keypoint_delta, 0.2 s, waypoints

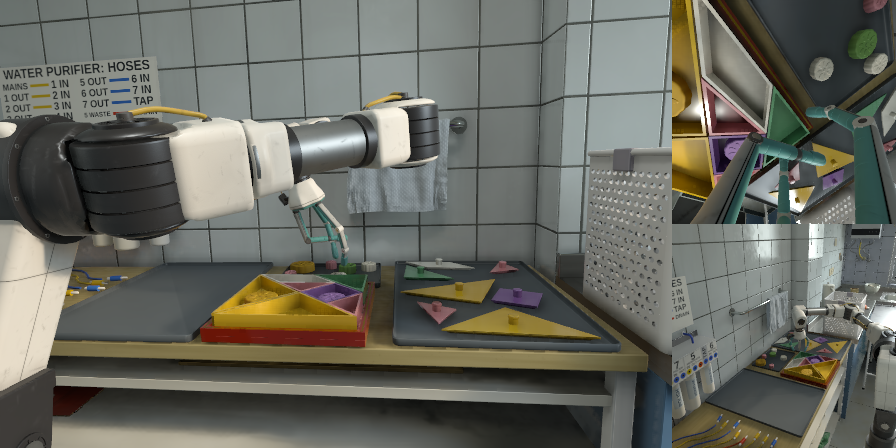R -22 233 954, 31 95 7, 91 -32 25, 81, tips 0 53 155, 38 23 199, -37 21 199. Base. Camera 324, -1 15 99, 100 4 0

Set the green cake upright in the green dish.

R516500559496501498484498549t500500500i500500500m500500500 B500500500
